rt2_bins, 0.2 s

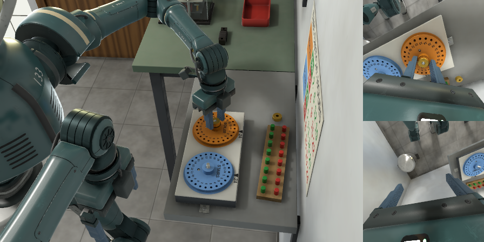R 344 -92 247, 0 0 -100, 0 100 0, 110. L 388 328 70, 0 0 -100, 44 90 0, 33. Base. Camera 653 -405 885, -31 62 -72, 93 36 -9

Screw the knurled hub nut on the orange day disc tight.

0 128 128 128 128 128 128 0 128 128 128 128 128 202 179 128 128 128
